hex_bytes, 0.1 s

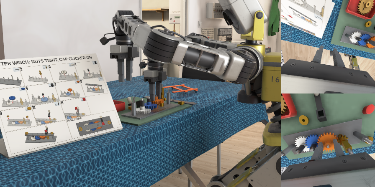R 63 303 1519, 0 100 0, 59 0 81, 34. L -56 186 1290, 0 100 0, 59 0 81, 32. Base. Camera 367, 0 19 98, 100 0 0

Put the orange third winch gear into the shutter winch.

8018017D8800800800B15800800800800800800B63800800800
